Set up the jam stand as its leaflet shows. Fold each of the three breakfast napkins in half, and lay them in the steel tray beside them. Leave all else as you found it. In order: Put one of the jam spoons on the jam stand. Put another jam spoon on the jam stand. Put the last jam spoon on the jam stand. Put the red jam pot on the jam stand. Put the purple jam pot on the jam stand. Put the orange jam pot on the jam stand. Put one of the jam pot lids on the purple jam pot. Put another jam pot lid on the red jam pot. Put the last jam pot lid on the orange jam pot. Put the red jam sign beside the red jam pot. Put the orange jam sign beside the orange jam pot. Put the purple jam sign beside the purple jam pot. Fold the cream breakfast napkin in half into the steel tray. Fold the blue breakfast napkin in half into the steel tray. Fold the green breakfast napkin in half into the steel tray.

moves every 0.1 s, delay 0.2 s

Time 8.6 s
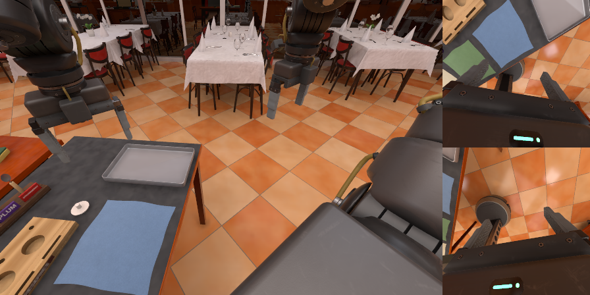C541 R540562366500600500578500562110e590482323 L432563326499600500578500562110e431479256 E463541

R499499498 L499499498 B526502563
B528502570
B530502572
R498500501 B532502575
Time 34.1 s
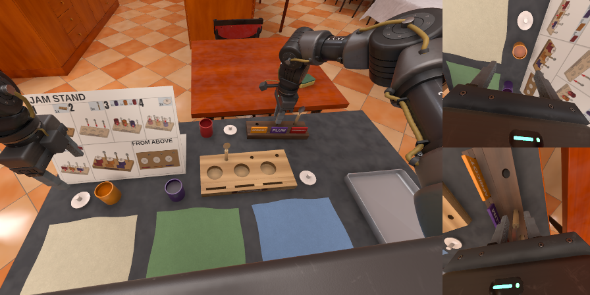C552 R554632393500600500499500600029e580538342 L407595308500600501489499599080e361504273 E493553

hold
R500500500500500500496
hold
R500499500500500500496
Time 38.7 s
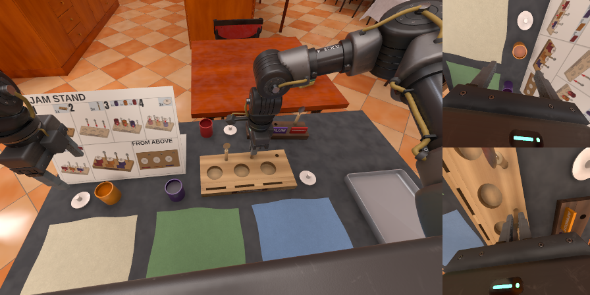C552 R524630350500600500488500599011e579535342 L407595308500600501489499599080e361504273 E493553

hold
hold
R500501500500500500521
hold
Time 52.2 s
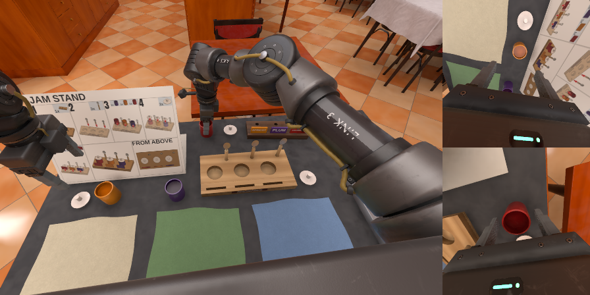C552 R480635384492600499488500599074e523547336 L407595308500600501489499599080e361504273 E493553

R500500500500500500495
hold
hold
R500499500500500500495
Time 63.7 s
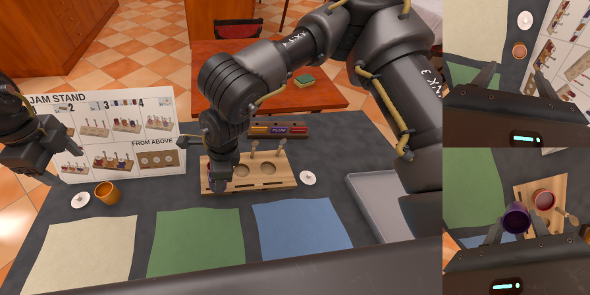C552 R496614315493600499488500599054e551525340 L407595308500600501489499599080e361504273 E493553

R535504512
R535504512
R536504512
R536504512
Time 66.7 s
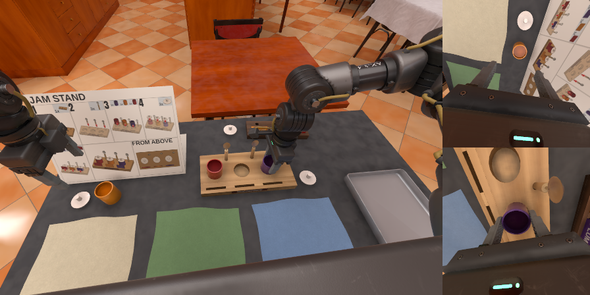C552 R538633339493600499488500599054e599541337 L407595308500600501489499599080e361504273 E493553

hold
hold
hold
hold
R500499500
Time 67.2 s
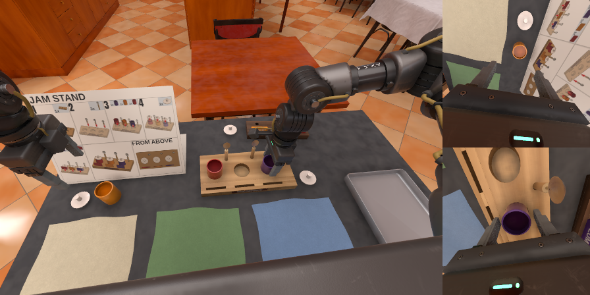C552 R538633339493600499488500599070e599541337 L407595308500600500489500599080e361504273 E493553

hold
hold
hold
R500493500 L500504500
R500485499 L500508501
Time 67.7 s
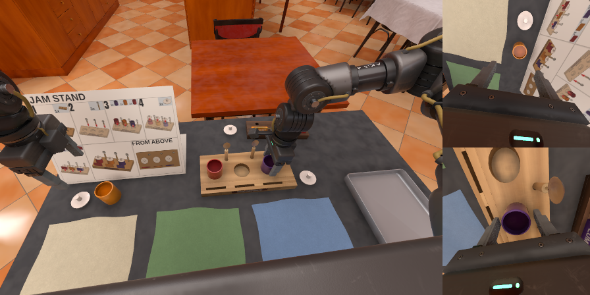C552 R538633339493600499488500599070e599541337 L407595308500600501489499599080e361504273 E493553

R501478498e501482497 L500512502500500499500
R503475496500500500495e504479495 L500515503500500499497
R508478489 L499519503500500499500
R514485480 L499521503500500498500e495520507
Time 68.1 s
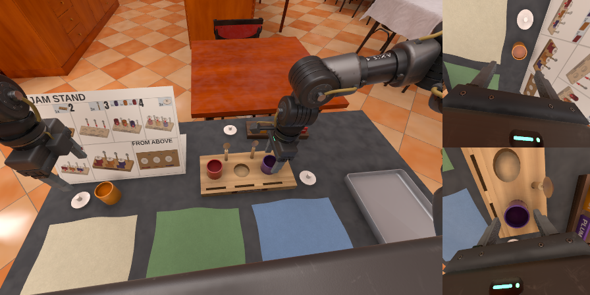C552 R538626338493600499488500599070e599537336 L407599309501600500489500599080e361506274 E493553

R522493478500500499495 L500523504e492526508
R529499482e524495485 L500526504501500498497e492528508
R535504491500500498495e528498482 L500527504501500498500e494525507
R540507500500500497500e529503481 L500527504
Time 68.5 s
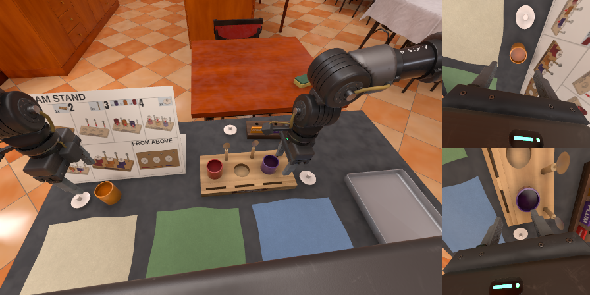C552 R546620331494600500488499599060e606532332 L407609311503600500489500599074e359514278 E493553

R543508505500500497495 L500526503500500499500
R541508506500500497500 L500523501e498520506
R534513504500500497495 L500521500e498520505
R525518504 L499520500
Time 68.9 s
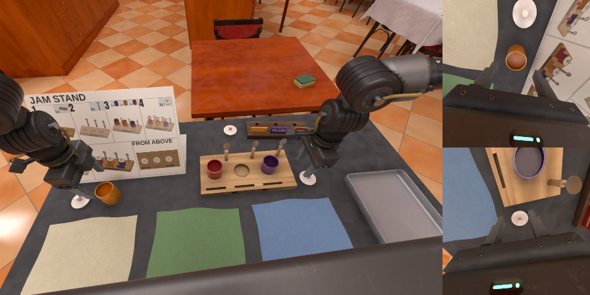C552 R564624331497600500489500599050e620533323 L407621312505600500489500599074e357524282 E493553

R515524503500500498495 L499518500
R505527501500500499500 L500516501
R501526500500500500494 L500513500e498515502
R500522500 L500511499e498516501
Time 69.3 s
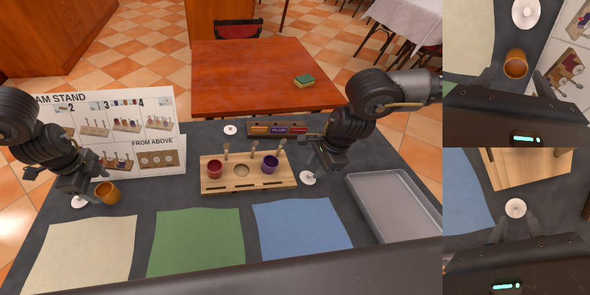C552 R573632333500600500488500599040e627539319 L407629312505600500489500599074e357531284 E493553

R500516499 L500509500e500511502
R500511500 L500506500
R500506500 L500503500
L500501500
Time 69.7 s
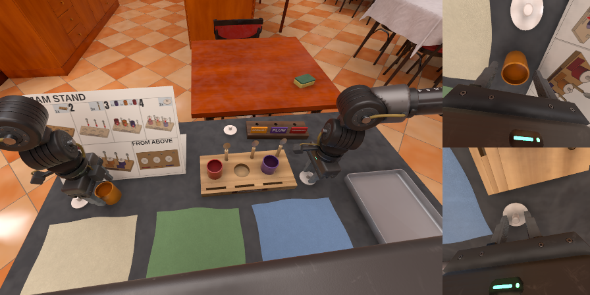C552 R573641332500600500488500599034e626545320 L407634312505600500489500599074e356537285 E493553

hold
hold
L500500500500500500495
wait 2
L500500500500500500495
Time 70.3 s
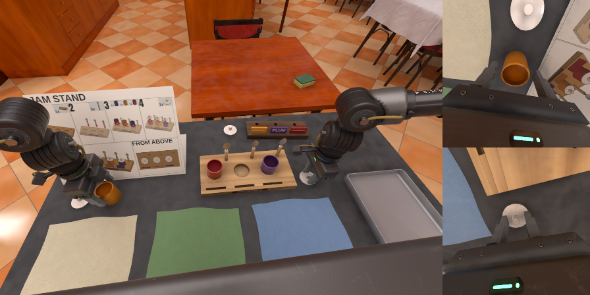C552 R573642332500600500488500599034e626546320 L407635312505600501489500599074e356538285 E493553

hold
L500500500500500500495
hold
L500500500500500500495
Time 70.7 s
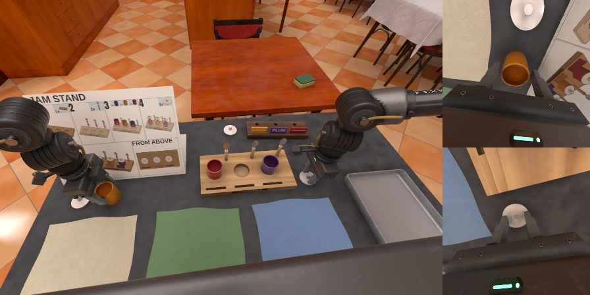C552 R573642332500600500488500599034e626546320 L407635312505600500489500599064e356538285 E493553

hold
L500500500501500500495
hold
L500500500500500500495
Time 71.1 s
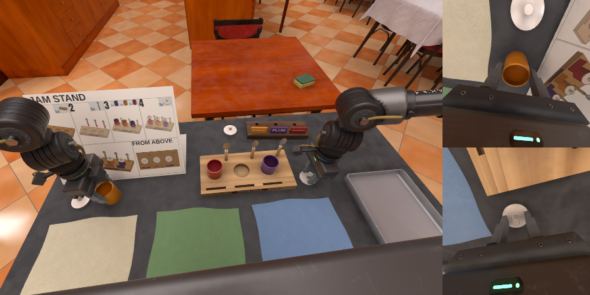C552 R573642332500600500488500599034e626546320 L407635312505600500489500599054e356538285 E493553

hold
hold
L500492500
L500484500
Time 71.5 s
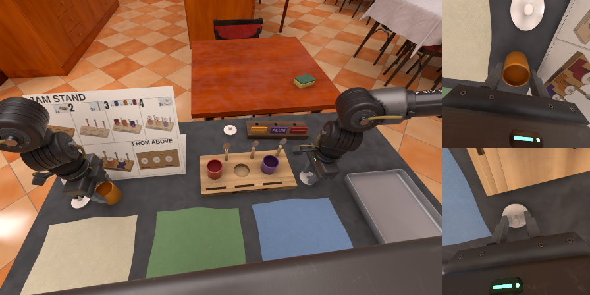C552 R573642332500600500488500599034e626546320 L407635312505600501489500599053e356538285 E493553

L501476500
L503471500
L511472500
L520476499
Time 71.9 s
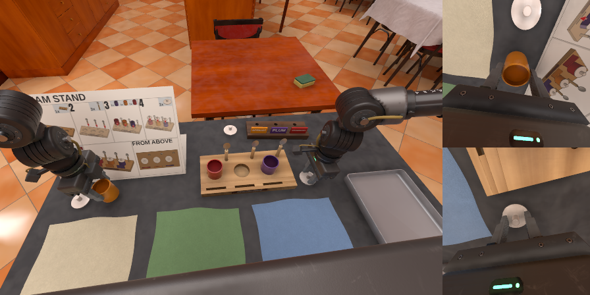C552 R573642332500600500488500599034e626546320 L407629312505600501489500599053e356534283 E493553

L530483500
L537490501e527486527
L541493500e532487530
L541493500e533489528
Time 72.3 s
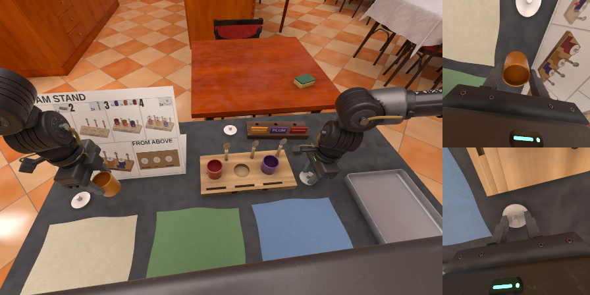C552 R573642332500600500488500599034e626546320 L415619312505600501489500599053e361527288 E493553

L541494500e535491527
L541494500e537491525
L541493500e538491523
L541493500e539491521
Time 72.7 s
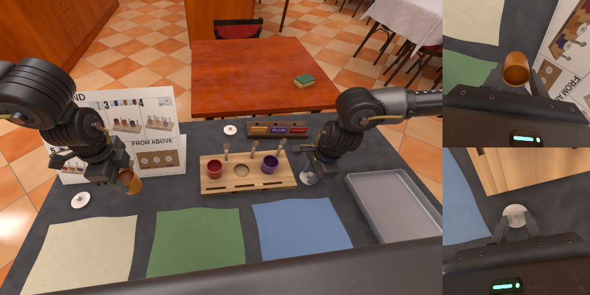C552 R573642332500600500488500599034e626546320 L433616313505600501488500599053e375522301 E493553

L541493501
L541494501
L541494501
L541495502
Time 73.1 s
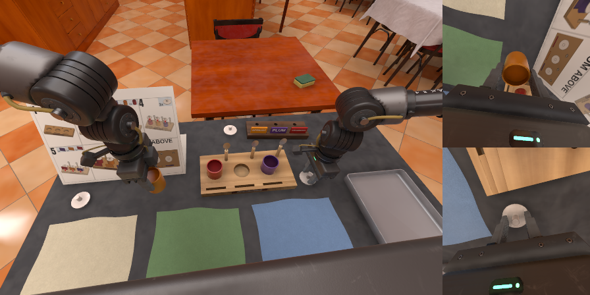C552 R573642332500600500488500599034e626546320 L451613313505600501489500599053e393518311 E493553

L541497503
L541498504e539498509
L540499505e540498506
L540500505e539500505
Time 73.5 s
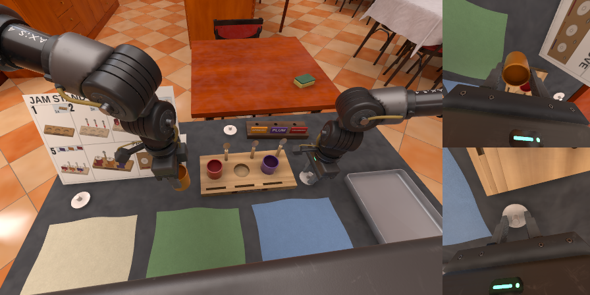C552 R573642332500600500488500599034e626546320 L470611315505600501489500599053e411517317 E493553

L541500506e539502504
L541500506e539503502
L540500506e538503500
L540501507e537503499
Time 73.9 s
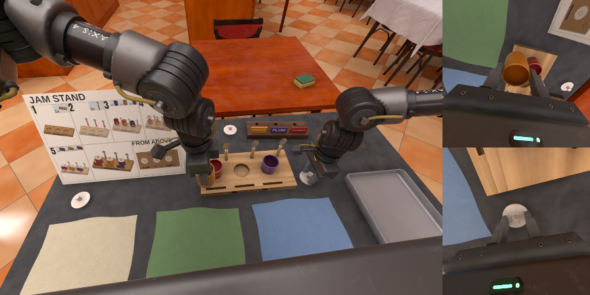C552 R573642332500600500488500599034e626546320 L488611317505600501489500599053e429517320 E493553

L537502509
L532505513
L525509520
L517512526
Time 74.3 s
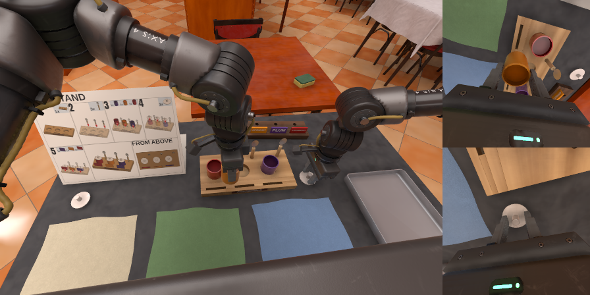C552 R573642332500600500488500599034e626546320 L505612321505600501489500599053e445518320 E493553

L510514528
L506516525
L503517516
L501517508
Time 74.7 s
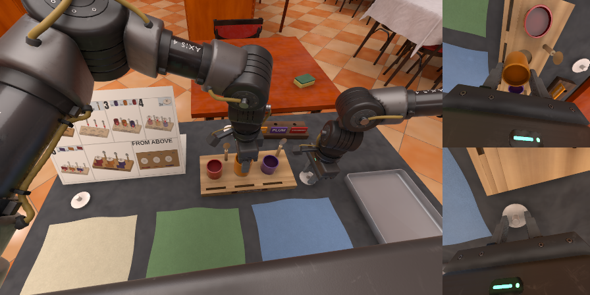C552 R573642332500600500488500599034e626546320 L514617331505600500489500599053e454524320 E493553

L499516503
L499512501
hold
L500501499
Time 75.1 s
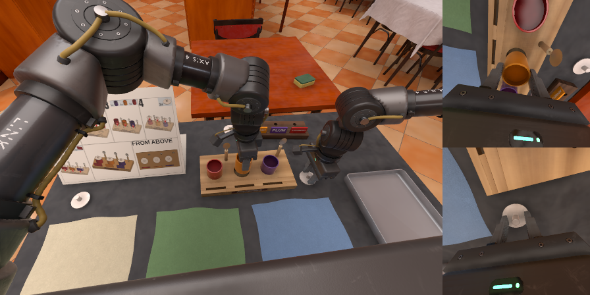C552 R573642332500600500488500599034e626546320 L515625336505600501489500599053e457530321 E493553

hold
hold
L499502499
L499505499
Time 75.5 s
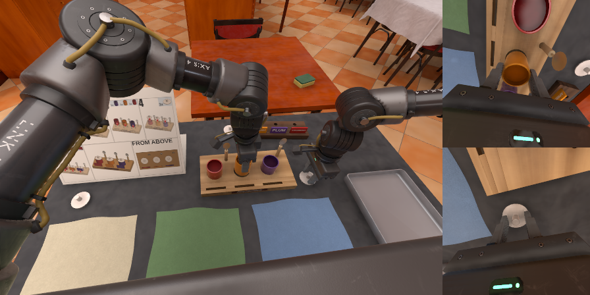C552 R573642332500600500488500599034e626546320 L515627336505600501489500599053e457531321 E493553

L499506499
L499506499
L500507500
L500507500
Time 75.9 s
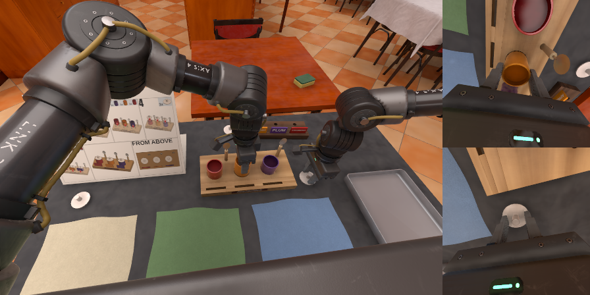C552 R573642332500600500488500599034e626546320 L514629336505600501489500599053e457532322 E493553

L500506500
L499505500
L499503500
hold
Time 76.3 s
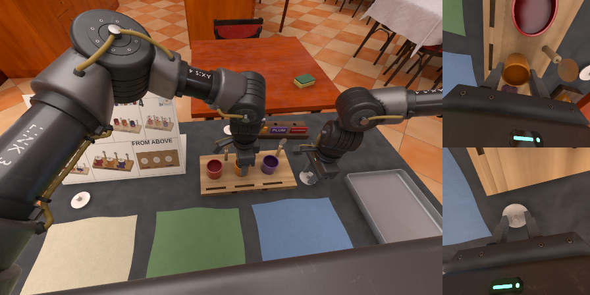C552 R573642332500600500488500599034e626546320 L514632336505600501489500599053e457535322 E493553

hold
L500501500500500500517
hold
hold
hold
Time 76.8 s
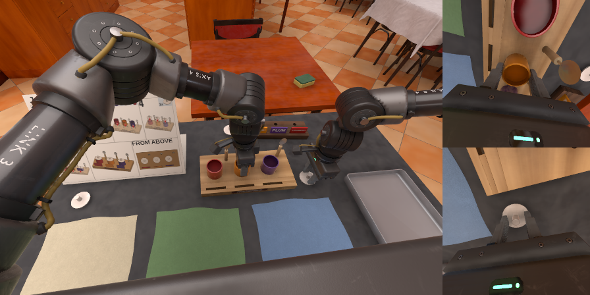C552 R573642332500600500488500599034e626546320 L514633336505600501489500599054e457535322 E493553

hold
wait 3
L500493500
L500484499
L499477498
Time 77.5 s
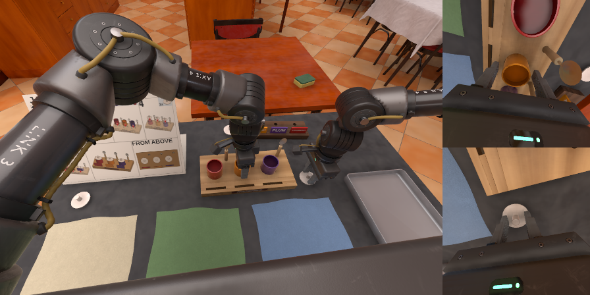C552 R573642332500600500488500599034e626546320 L514633336505600501489500599070e457535322 E493553

L498474496500500500495
L495475487
L489480477
L481487471
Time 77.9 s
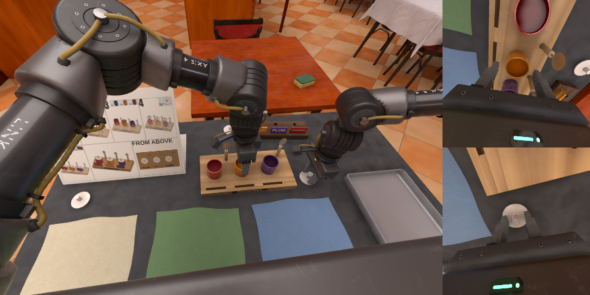C552 R573642332500600500488500599034e626546320 L514624335505600501489500599070e455529321 E493553

L473493470
L463497477
L455500486499500501500e463493502
L452501490
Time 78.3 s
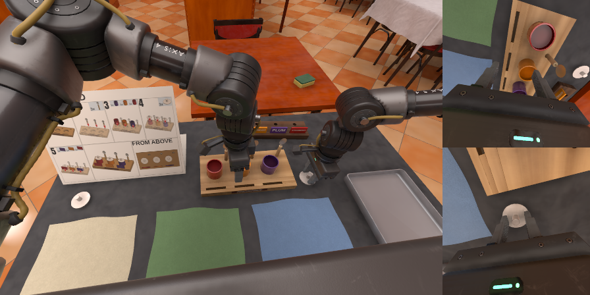C552 R573642332500600500488500599034e626546320 L506618323506600501489499599070e446523322 E493553

L451501491499500501495
L451500492
L451500492500500501495
L451501493
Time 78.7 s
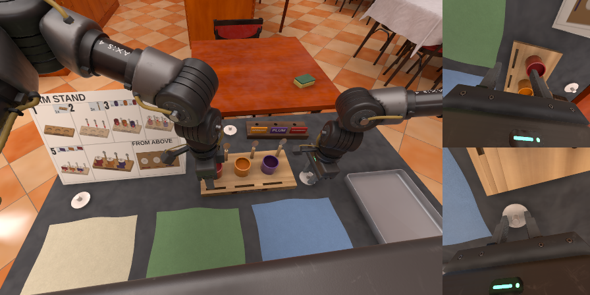C552 R573642332500600500488500599034e626546320 L486618318505600501489500599060e428521322 E493553

L451501493500500501495e456497489
L451502495
L451502497499500501495
L451503497
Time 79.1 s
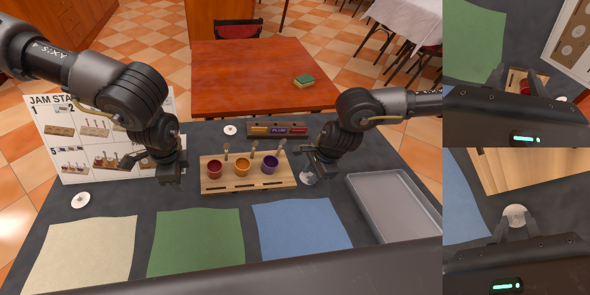C552 R573642332500600500488500599034e626546320 L462618314504600501489499599050e403520316 E493553

L451503498500500501495
L450503498e453503473
L451502498500500500495e454503469
L451502497e455506466
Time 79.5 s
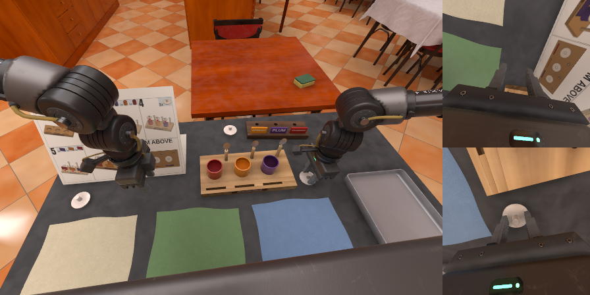C552 R573642332500600500488500599034e626546320 L440619312503600501489499599040e381522306 E493553

L450503497e458508464
L450503498e461508462
L452503498
L451503498
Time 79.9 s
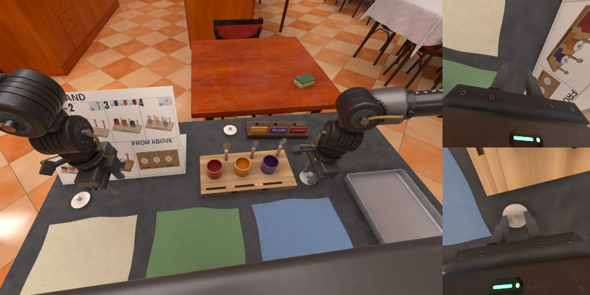C552 R573642332500600500488500599034e626546320 L421620311504600501489500599035e366525293 E493553

L451503498
L452504498
L456506498
L465513498e489510479
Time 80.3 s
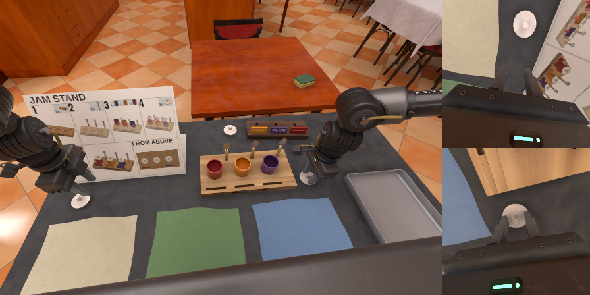C552 R573642332500600500488500599034e626546320 L400622310504600501489500599035e352530275 E493553

L476520499
L487526500
L495528500
L498526500e499519503
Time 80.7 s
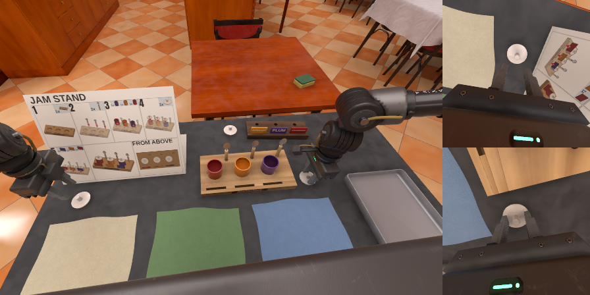C552 R573642333500600500488500599034e626546320 L384627309504600501489500599035e346535265 E493553

L500522500
L500517500
L501512500
L500506500
